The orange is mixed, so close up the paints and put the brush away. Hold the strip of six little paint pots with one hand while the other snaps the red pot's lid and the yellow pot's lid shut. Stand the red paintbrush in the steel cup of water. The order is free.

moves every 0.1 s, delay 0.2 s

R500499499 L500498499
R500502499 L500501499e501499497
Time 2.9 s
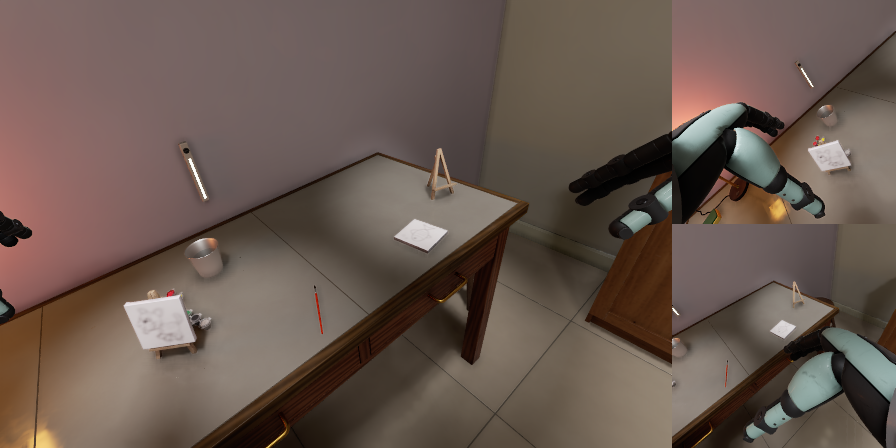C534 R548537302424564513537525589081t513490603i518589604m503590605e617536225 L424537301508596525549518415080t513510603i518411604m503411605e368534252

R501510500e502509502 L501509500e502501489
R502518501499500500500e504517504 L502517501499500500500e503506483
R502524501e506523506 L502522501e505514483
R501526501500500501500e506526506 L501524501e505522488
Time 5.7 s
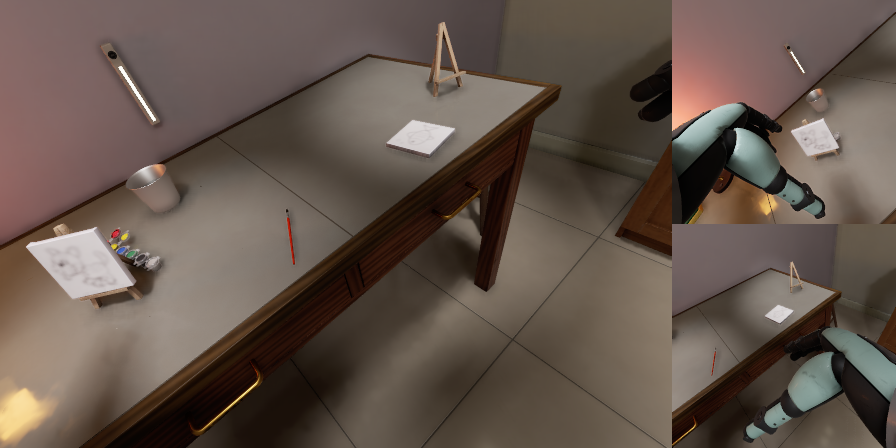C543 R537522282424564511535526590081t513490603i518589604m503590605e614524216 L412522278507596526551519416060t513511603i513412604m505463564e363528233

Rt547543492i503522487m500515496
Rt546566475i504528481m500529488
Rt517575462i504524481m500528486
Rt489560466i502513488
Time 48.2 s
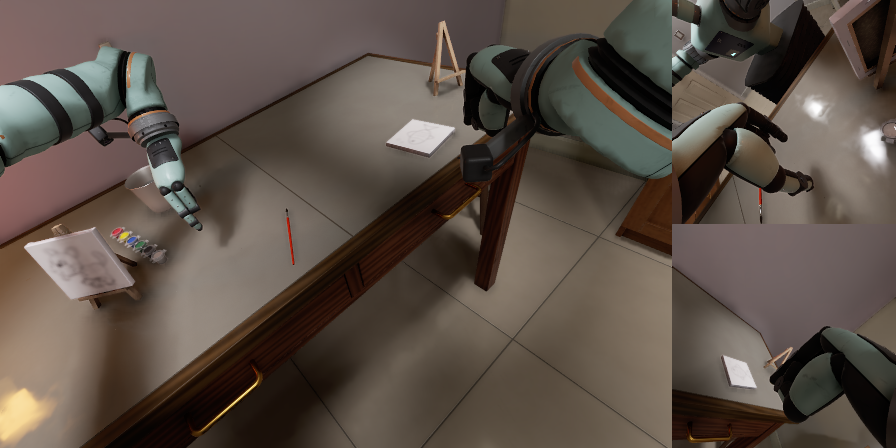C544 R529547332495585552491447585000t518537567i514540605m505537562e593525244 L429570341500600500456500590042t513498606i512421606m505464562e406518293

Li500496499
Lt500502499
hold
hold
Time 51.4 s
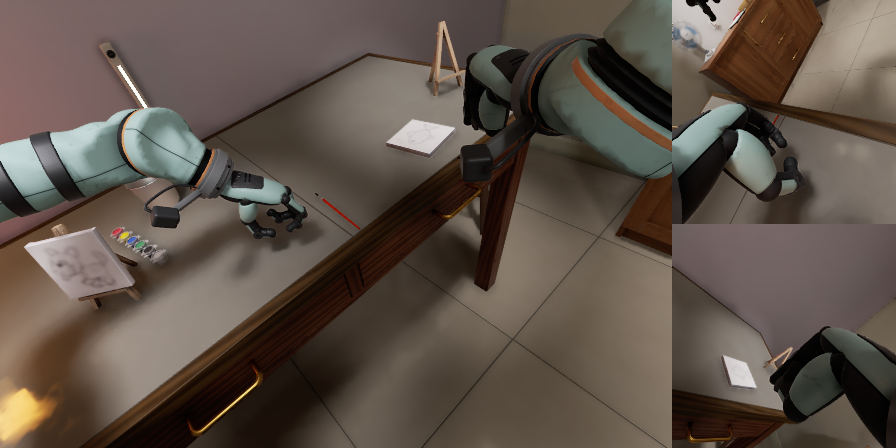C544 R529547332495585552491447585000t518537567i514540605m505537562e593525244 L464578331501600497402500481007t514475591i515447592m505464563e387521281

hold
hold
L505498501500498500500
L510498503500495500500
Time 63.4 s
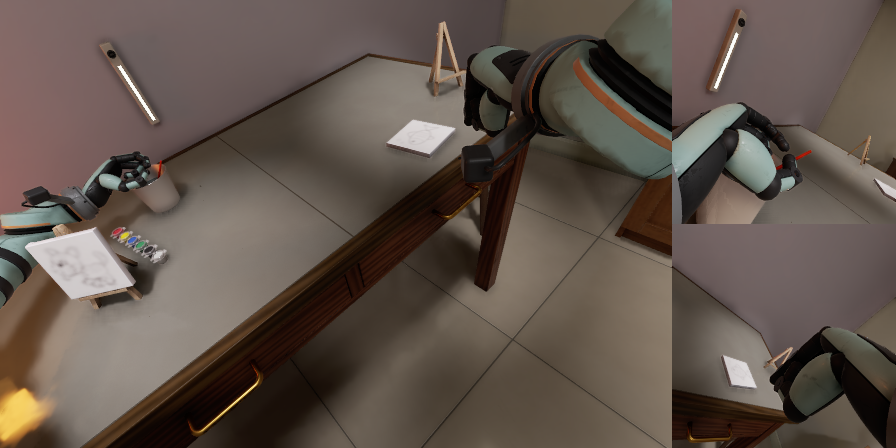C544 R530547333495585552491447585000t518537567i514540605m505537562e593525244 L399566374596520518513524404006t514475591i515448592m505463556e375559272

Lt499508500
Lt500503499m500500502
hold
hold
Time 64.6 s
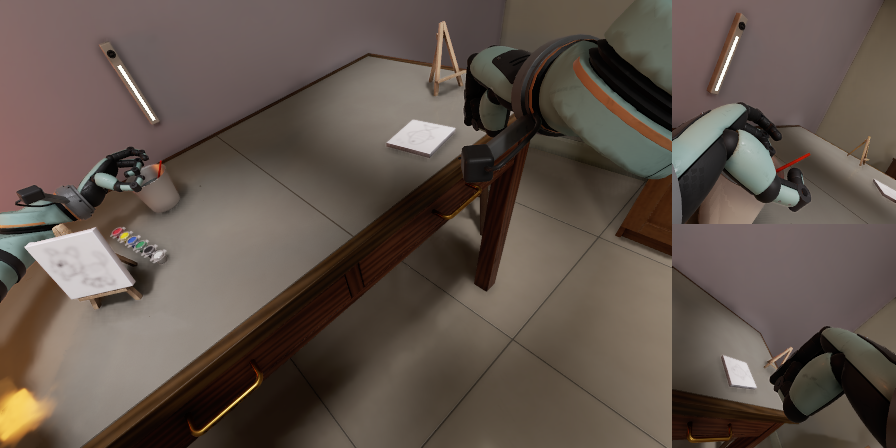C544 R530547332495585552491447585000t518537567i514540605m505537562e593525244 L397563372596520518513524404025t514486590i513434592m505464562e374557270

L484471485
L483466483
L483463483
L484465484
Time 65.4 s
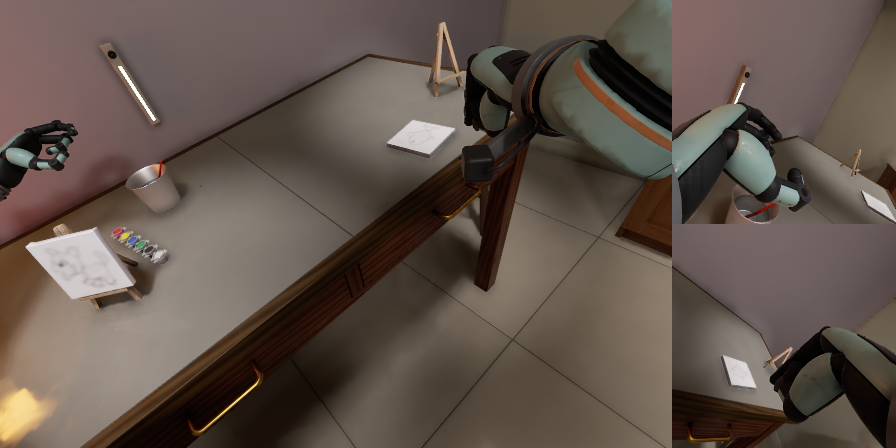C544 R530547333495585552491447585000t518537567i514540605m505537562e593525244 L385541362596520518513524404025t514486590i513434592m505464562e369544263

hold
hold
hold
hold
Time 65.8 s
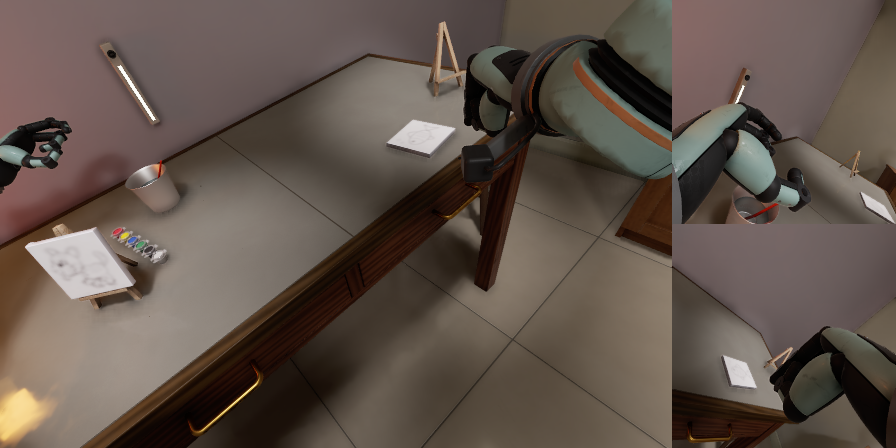C544 R530547333495585552491447585000t518537567i514540605m505537562e593525244 L384541362596520518513524404025t514486590i513434592m505464562e369544263

hold
hold
hold
hold
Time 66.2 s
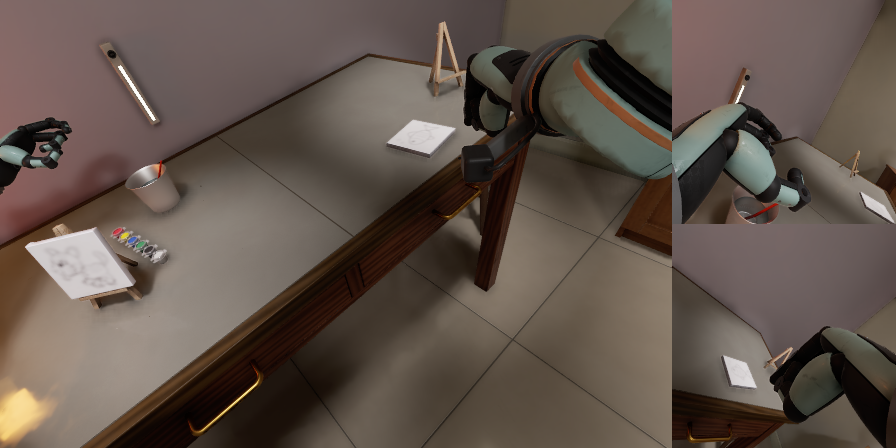C544 R530547333495585552491447585000t518537567i514540605m505537562e593525244 L384541362596520518513524404025t514486590i513434592m505464562e369544263

hold
hold
hold
hold
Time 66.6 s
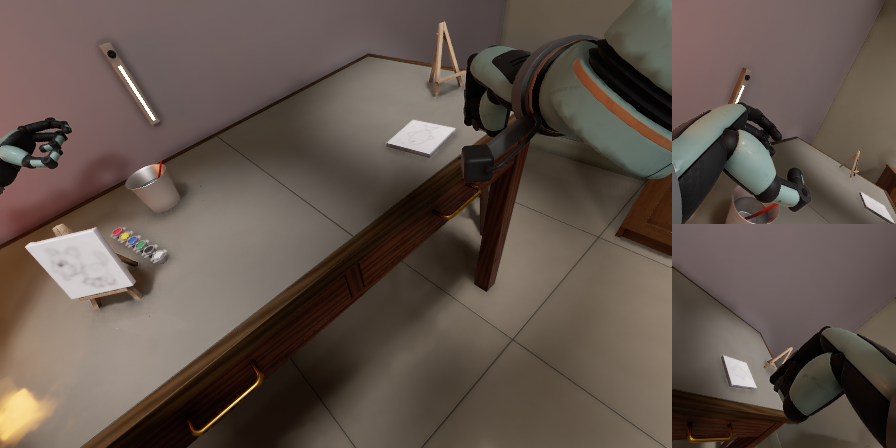C544 R530547333495585552491447585000t518537567i514540605m505537562e593525244 L384541362596520518513524404025t514486590i513434592m505464562e369544263

hold
hold
hold
hold
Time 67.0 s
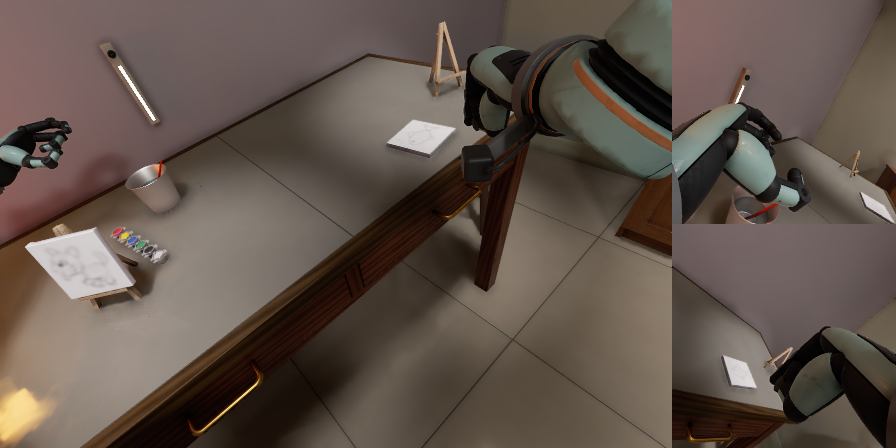C544 R530547333495585552491447585000t518537567i514540605m505537562e593525244 L384541362596520518513524404025t514486590i513434592m505464562e369544263

hold
hold
hold
hold
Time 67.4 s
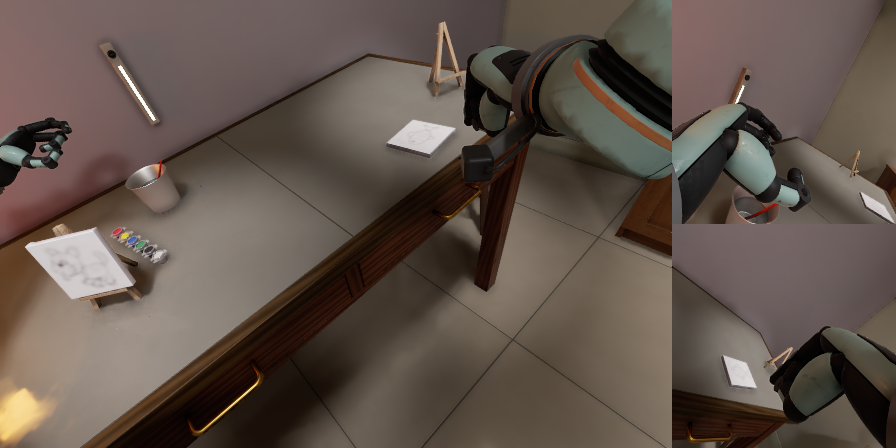C544 R530547333495585552491447585000t518537567i514540605m505537562e593525244 L384541362596520518513524404025t514486590i513434592m505464562e369544263

done
